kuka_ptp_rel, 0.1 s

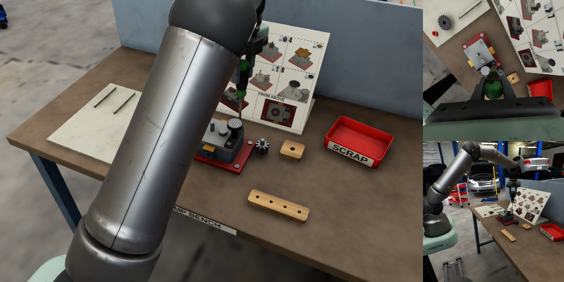R joints 16 38 31 76 -19 71 131, 638 30 252, 0 1 -100, 90 -43 -1, 33. Torso joints 588. Camera -47 -217 741, 64 31 -70, 43 -90 -1

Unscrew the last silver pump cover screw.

PTP_REL {A1 -0.54, A2 0.01, A3 -0.72, A4 0.24, A5 0.01, A6 -0.26, A7 2.30}
GRIP(0.0)
